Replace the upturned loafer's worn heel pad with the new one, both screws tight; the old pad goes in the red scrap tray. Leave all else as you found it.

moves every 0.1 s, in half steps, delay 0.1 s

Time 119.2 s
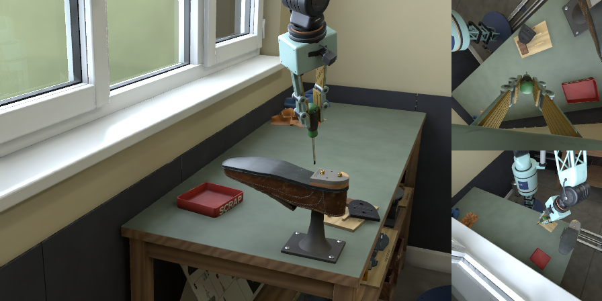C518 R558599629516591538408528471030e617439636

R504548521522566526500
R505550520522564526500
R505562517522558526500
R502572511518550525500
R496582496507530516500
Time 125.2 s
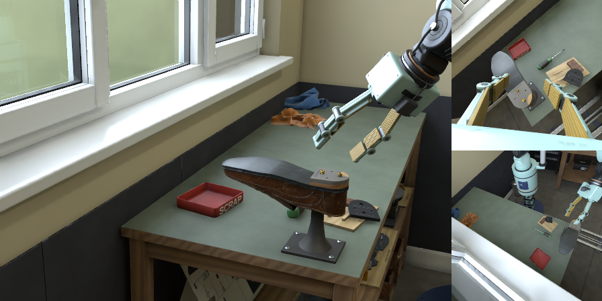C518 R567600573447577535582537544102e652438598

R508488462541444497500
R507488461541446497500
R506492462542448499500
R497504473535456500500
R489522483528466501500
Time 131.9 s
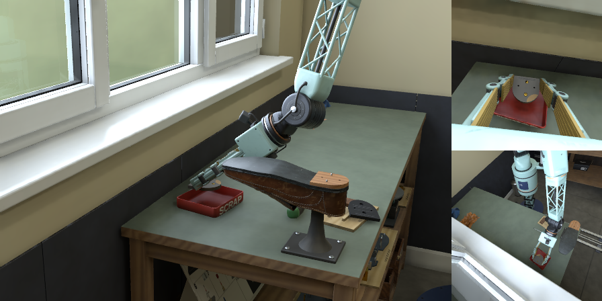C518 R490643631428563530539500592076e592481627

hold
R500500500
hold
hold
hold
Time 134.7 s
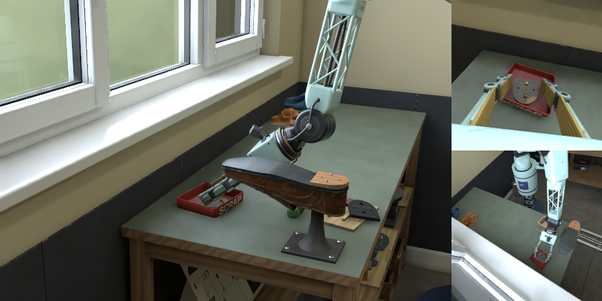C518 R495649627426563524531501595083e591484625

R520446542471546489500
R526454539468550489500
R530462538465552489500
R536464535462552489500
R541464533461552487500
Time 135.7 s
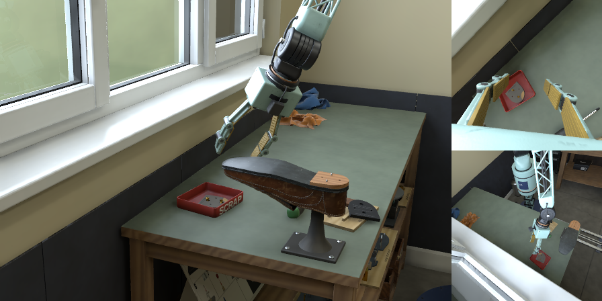C518 R513626644460588524590534527102e603450646

R565474514459554492500
R568478511461556490500
R572482507464558490500
R573482505465560489500
R578484501468560489500
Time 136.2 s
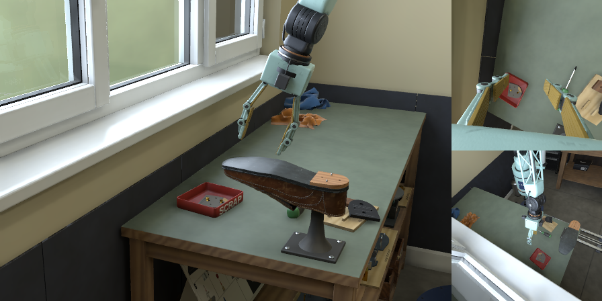C518 R531619647472596507589528463102e612434660

R579488500471562486500
R581490496472562485500
R581494493472562482500
R582494491475562479500
R578498490477562478500
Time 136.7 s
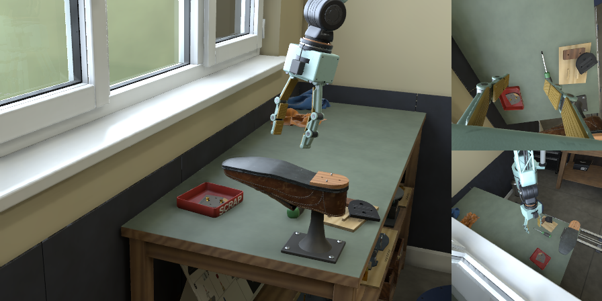C518 R550615647481598496559508420102e618427665

R575500487477562475500
R573502487475560474500
R568506485476556471500
R567508484476556471500
R563510482476554471500
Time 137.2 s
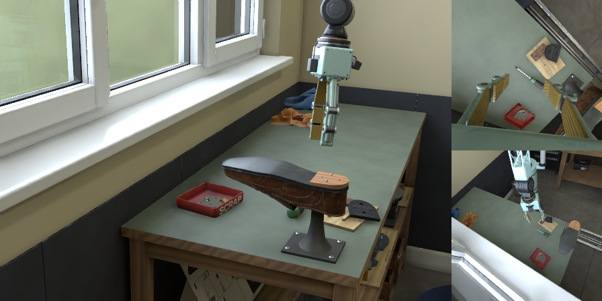C518 R570615644493598483506484402102e621424669

R560512482474552469500
R554516479473552468500
R552520479473552468500
R549522476473552471500
R545524475473552471500
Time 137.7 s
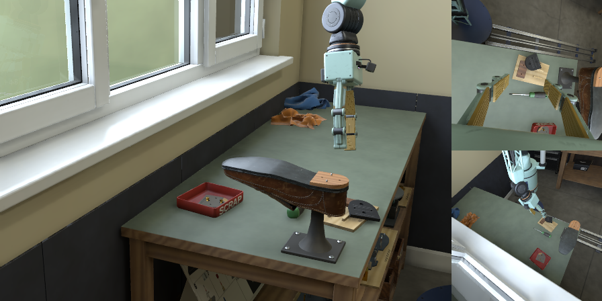C518 R586619638505592461449469420102e614429677

R539528472473552471500
R535532470473552471500
R528538466473552471500
R521542461474552472500
R511544457477554475500
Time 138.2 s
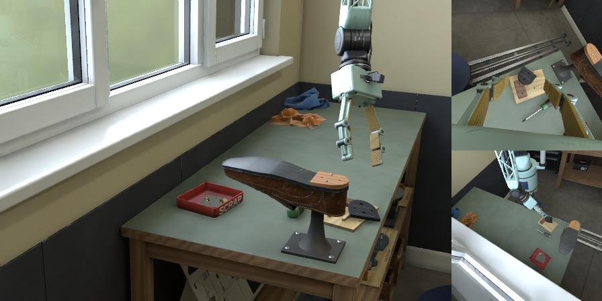C518 R595626631503581442414472456102e603440681

R504548455478554479500
R499554458484542485500
R493558463490528493500
R494550467494514497500
R496538479
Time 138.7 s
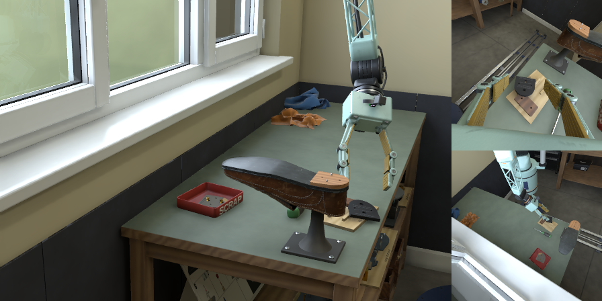C518 R596639620491572432401485497102e588461675

R497520491499502501500
R500506497
hold
hold
hold
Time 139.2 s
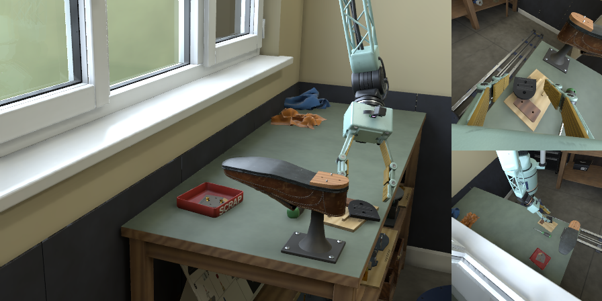C518 R595644617489571431401485500102e584467672

hold
hold
R500508494
R499516490
R498524486500498500500
R499524487
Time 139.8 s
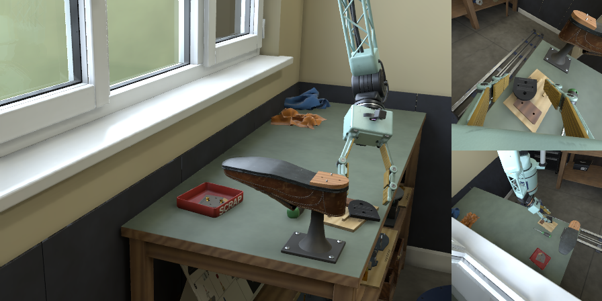C518 R595646615489571431401485500102e583469671

R497522491
R497518494
R499512496
R500508497
hold
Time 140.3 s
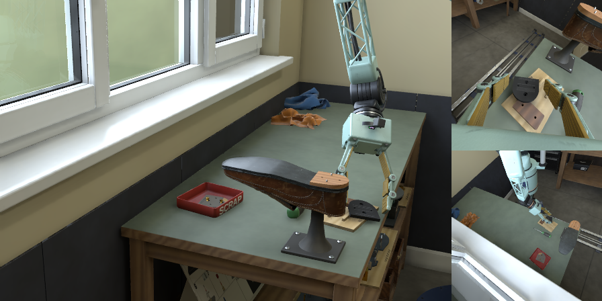C518 R595651613490571431401485499102e581475668

R500502500
hold
R500500500500500500460
R500500500500500500460
R500500500500500500460
hold
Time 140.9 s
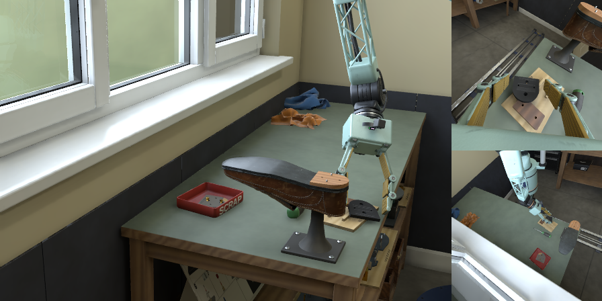C518 R595652613490571431401485499097e581476668

R500500500500500500460
R500500500500500500460
R500500500500500500490
R500500500500500500490
R500500500500500500490
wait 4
R500484500
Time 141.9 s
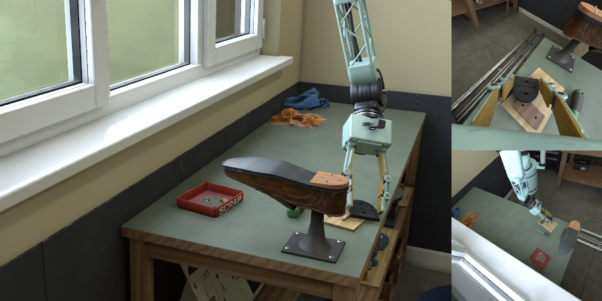C518 R595652613490571431401485499073e581475668

R500466500501496501500
R499448496504482507500
R497444491508464512500
R496450487512450516500
R496458487516444520500
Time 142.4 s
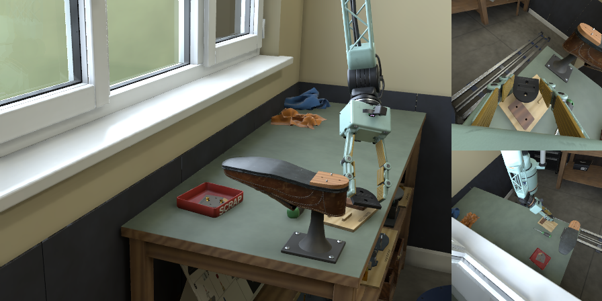C518 R595641612496573432404478482073e587463668

R493464487519442523500
R493466487522444526500
R495466486520444528500
R495468486522444529500
R493468484522446529500
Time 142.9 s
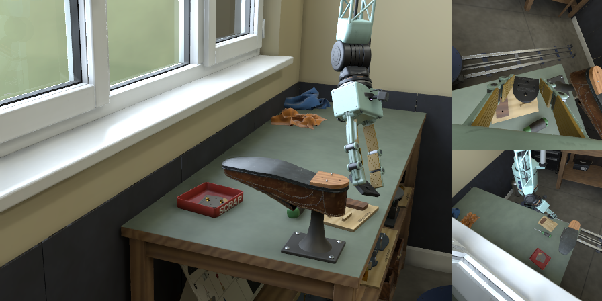C518 R594632609510584447433466433073e602445660

R495468483522446529500
R494468481520446530500
R494468481519444532500
R494468479519444532500
R494468476517444530500
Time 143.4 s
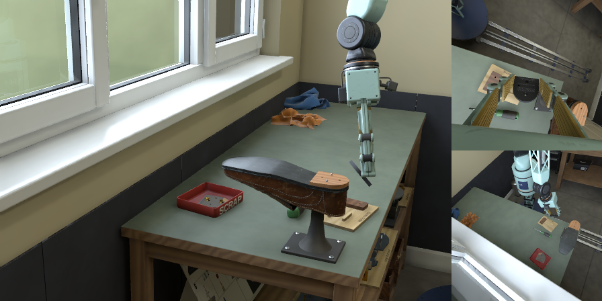C518 R592623605507594467485469406073e618433648

R494468473516442529500
R492466471516440529500
R491466470513438529500
R491466467512438527500
R493470466512436524500
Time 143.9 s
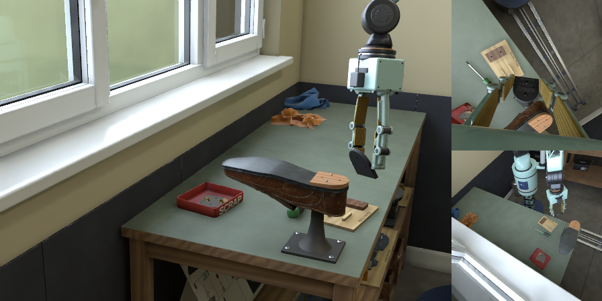C518 R590614597496598481544485411073e633424639

R491470462512434522500
R491472459513434520500
R491474459516434518500
R493476457519436515500
R493478457521436513500
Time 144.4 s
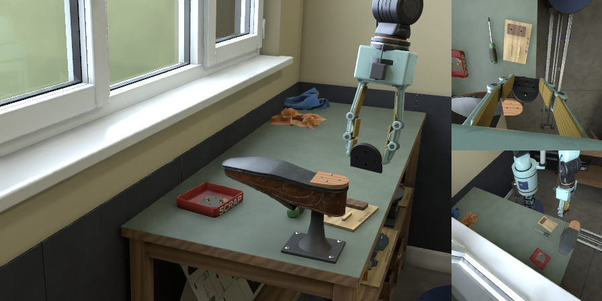C518 R588607587487599488588506453073e643420633

R492482456524438514500
R493486457526440514500
R494488459529444514500
R494490462532446514500
R494490462533450515500
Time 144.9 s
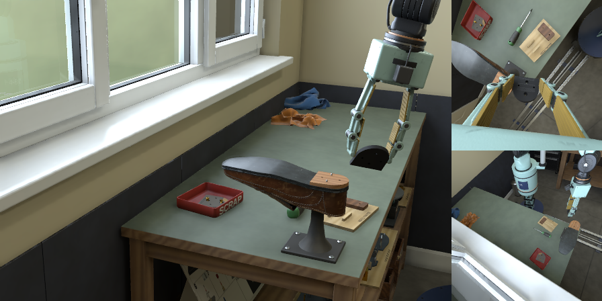C518 R586602576480598503598520510073e650422622

R496492463536452518500
R497494465538454520500
R497496465536458521500
R497498467536460521500
R500498467537460522500
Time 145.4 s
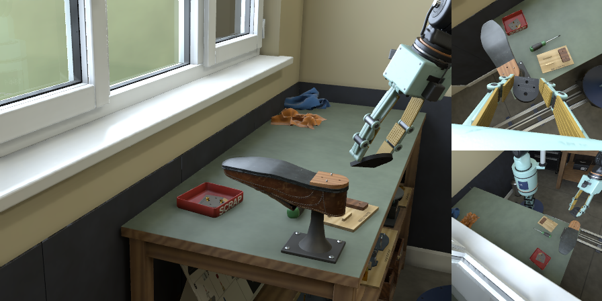C518 R584601566462590521580521556073e657428606

R500498470539462524500
R501500472539464524500
R500500470537466525500
R498502472535466525500
R489510480532470522500
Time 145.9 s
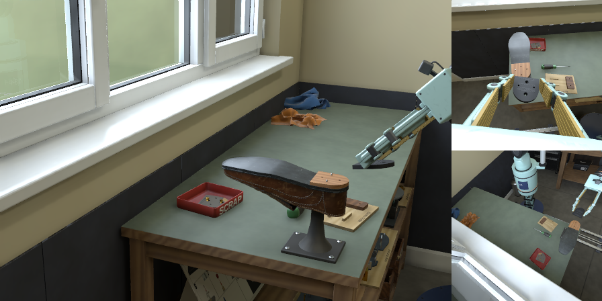C518 R584600558437571531553509585073e666438588

R476520492526474519500
R472526502515486513500
R474524510
R484516512
hold
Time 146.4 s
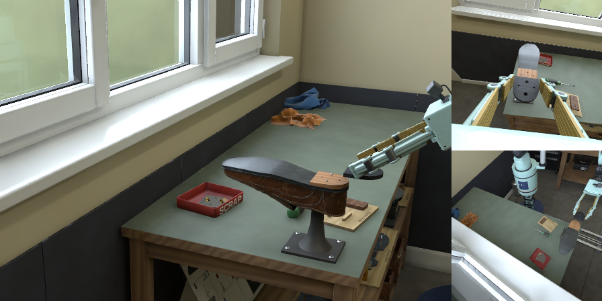C518 R578605557425558532539500592073e666450578

R501500501
hold
hold
hold
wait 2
R487502507
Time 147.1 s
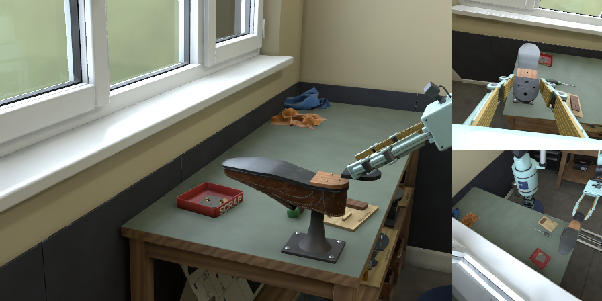C518 R578605557425559531539501592073e665450578

R470502515
R453504520500498500500
R445506524
R444508525
R450508522
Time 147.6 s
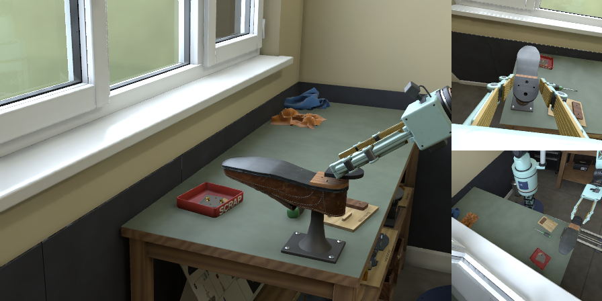C518 R568606562425559532539500592073e659451580

R468508513
R487512507
R499514501
R501512499
R501510499
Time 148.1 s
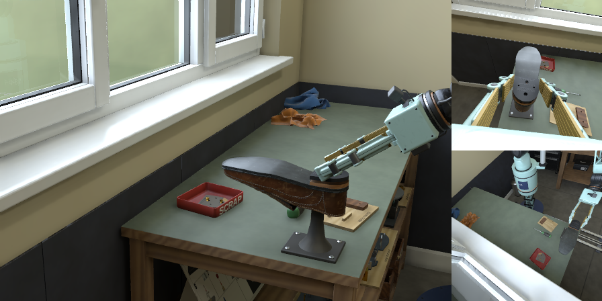C518 R562609564425558531538501592073e653453582

R501512499
hold
hold
hold
hold
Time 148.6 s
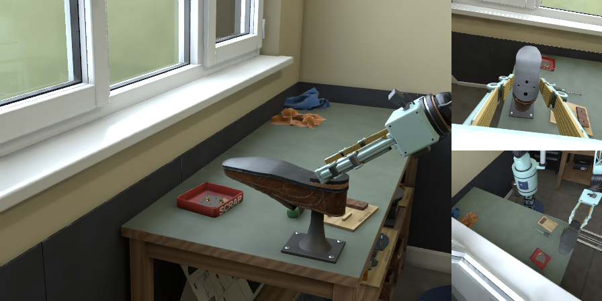C518 R562610564425558531539500592074e653455581

R500500500500500500500
hold
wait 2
R500500500500500500516
hold
hold
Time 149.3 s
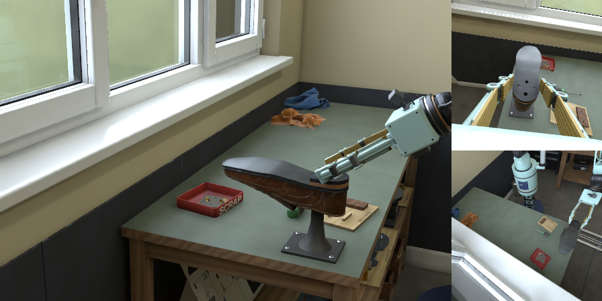C518 R562610564425558531539500592076e653455581

hold
hold
hold
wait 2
R499476501499500499500
R494454508497500497460
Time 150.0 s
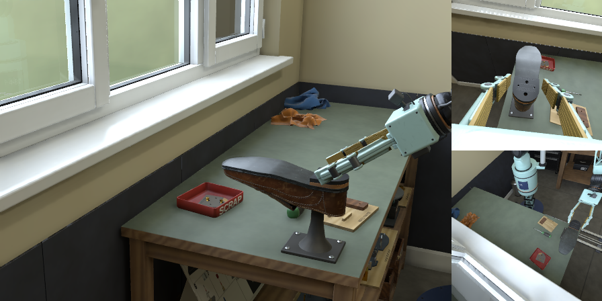C518 R562610564425558531539500592092e653454582

R476446533493502490460
R453460558491504481460
R437472576488506476460
R434482578487506474460
R432490577487504474471
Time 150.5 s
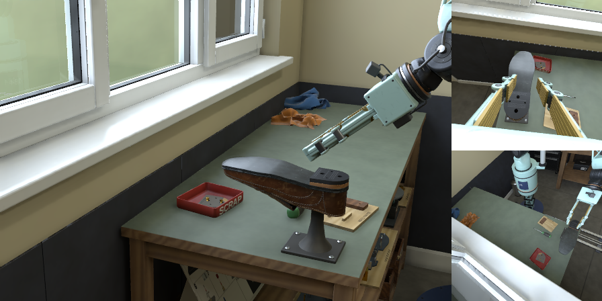C518 R554600574433568530541501591053e648441597

R428498575487504474500
R429506577485504475500
R430512574484504474500
R431522573485506475500
R431530570485506475500
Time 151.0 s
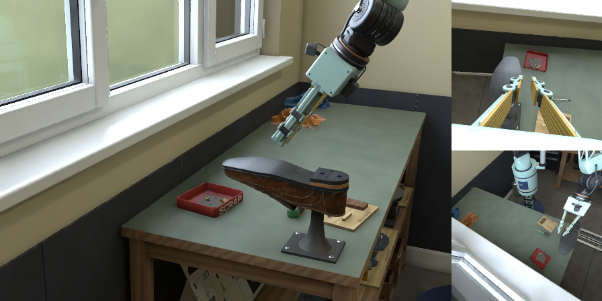C518 R534601596454586522546502589024e629436624

R434542567485504475500
R436546566485504475500
R439558560487504477500
R442566555487504477500
R446572551485504478500
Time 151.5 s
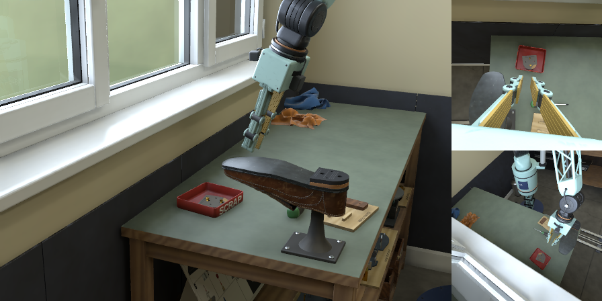C518 R518611612473595515550501586024e612444636

R449578545484504477500
R453584538484504477500
R458588531485504478500
R470584523489502485500
R480576513493502493500
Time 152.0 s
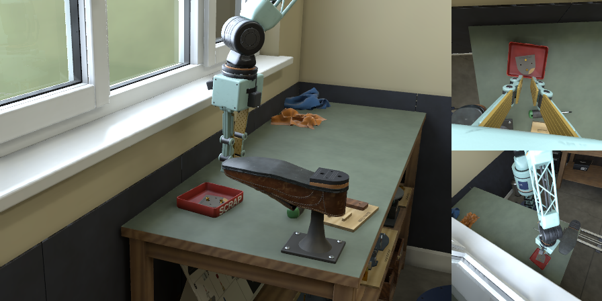C518 R505632623496600504554499584024e590467648

R491558505496500498500
R496540501
R500520500
hold
R501500501
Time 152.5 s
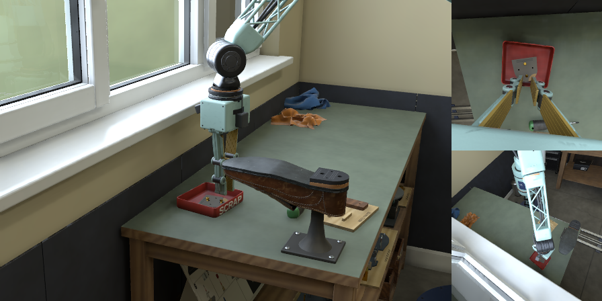C518 R502646625501600500555499584024e583480650

hold
hold
hold
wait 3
R496508501
R493518501
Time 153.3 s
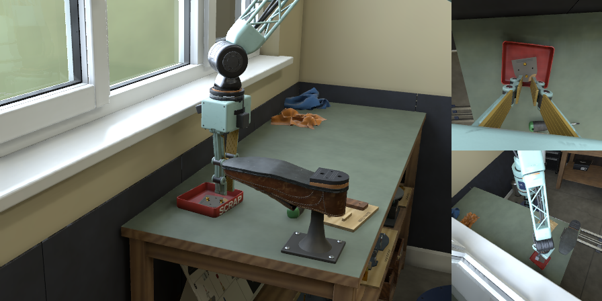C518 R502646625500600500555500584024e583479650

R491526503
R493528504
R496522504
R497516503
R500508500
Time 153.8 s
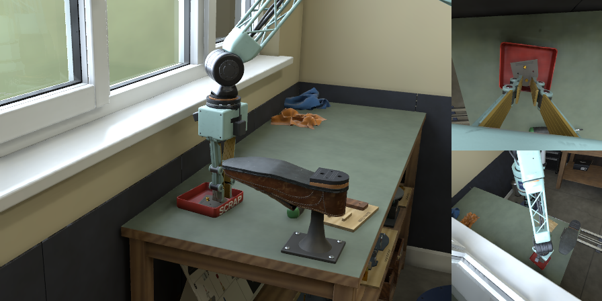C518 R500652626501600500554499584024e581484650

R500508500
hold
hold
R500500500500500500476
hold
hold
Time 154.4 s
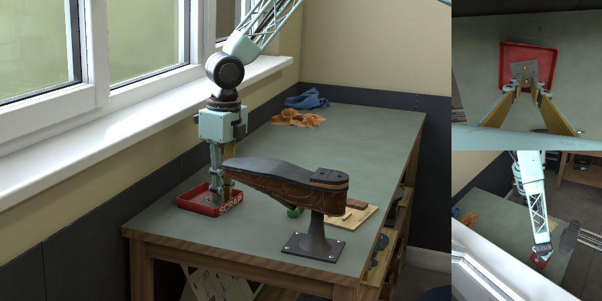C518 R500653626500600500555500584024e580485650

hold
hold
hold
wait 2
R500494500
R500484500
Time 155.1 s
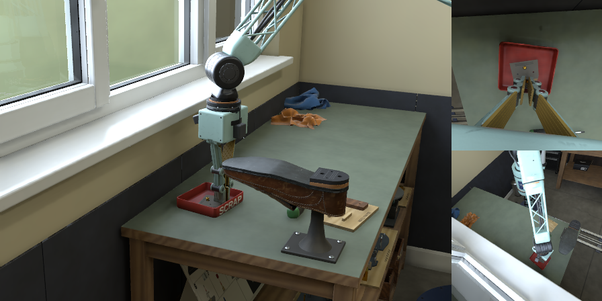C518 R500653626500600500555500584007e580485650

R500464500
R503444497500498500500
R519422488500488500500
R533412477501478499500
R545408469501474499500
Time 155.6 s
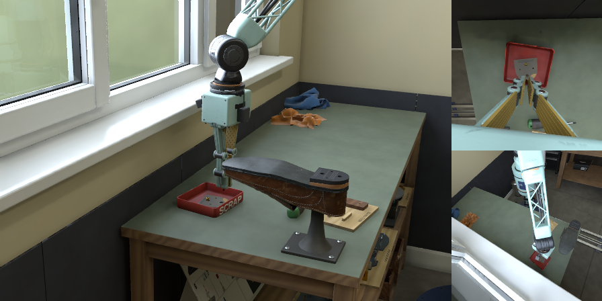C518 R503639624499600500550501587007e585476651

R549410462502472496500
R555416457502472496500
R557420452500472494500
R561428448500470494500
R564434443502470496500
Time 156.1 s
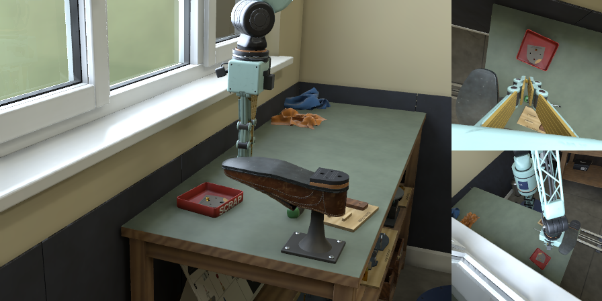C518 R516617613498600500526501597007e599455646

R570442437502470496500
R570448434502472496500
R574454433499472496500
R576462429499470496500
R579470429500470497500
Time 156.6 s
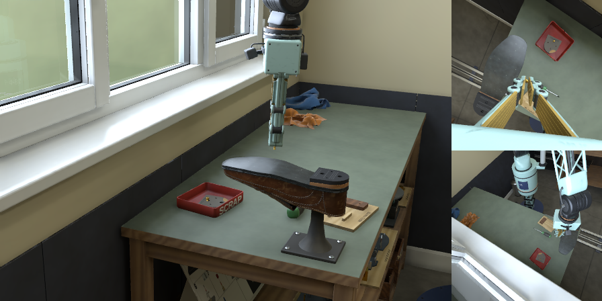C518 R537602595498600500497500600007e617439637

R577476428502472496500
R579482426500472497500
R579486423499470496500
R579490423499470496500
R576496423500472497500
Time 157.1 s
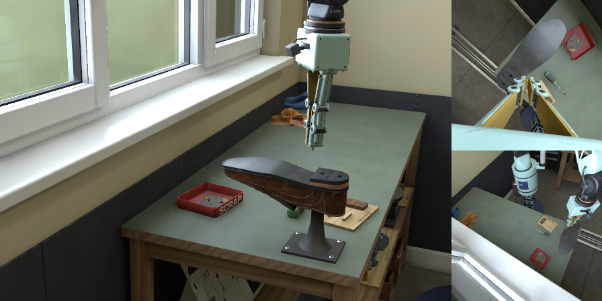C518 R555597578499600500473499596007e627434629

R566508430500476497500
R552518441499478499500
R527526464
R508526485497496497500
R497518497
